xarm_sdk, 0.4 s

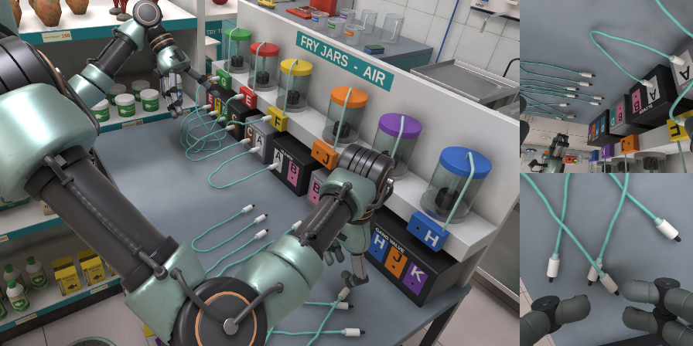R 455 -491 952, 4 -2 -100, 46 89 0, 22, tips 0 -20 130, 12 19 131, -12 19 131. L 558 37 1069, 9 -66 -75, 99 14 0, 126, tips 0 75 146, 12 -74 146, -12 -74 147. Base. Camera -28 -668 1516, 63 51 -59, 67 -74 7
right.set_servo_cartesian([455.2, -491.4, 952.1, 179.7, 2.6, 152.5])
right.set_gripper_position(152)
right.move_thumb(0.0, -20.4, 129.7)
right.move_index(11.5, 19.2, 130.7)
right.move_middle(-11.5, 19.2, 130.7)
left.set_servo_cartesian([558.2, 37.3, 1069.0, -179.9, 41.6, 98.0])
left.set_gripper_position(850)
left.move_thumb(0.0, 75.3, 145.5)
left.move_index(11.5, -73.8, 146.5)
left.move_middle(-11.5, -73.7, 146.9)
base.move(0.0, 0.0, 0.0)

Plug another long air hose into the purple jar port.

right.set_servo_cartesian([442.5, -484.0, 918.7, 179.7, 0.7, 136.6])
right.set_gripper_position(153)
right.move_thumb(0.0, -20.6, 129.8)
right.move_index(11.5, 19.4, 130.8)
right.move_middle(-11.5, 19.5, 130.8)
left.set_servo_cartesian([558.1, 37.3, 1069.1, -179.9, 41.6, 98.0])
left.set_gripper_position(849)
left.move_thumb(0.0, 75.6, 145.8)
left.move_index(11.5, -74.4, 146.8)
left.move_middle(-11.5, -74.0, 146.8)
base.move(-0.1, 0.0, 0.0)
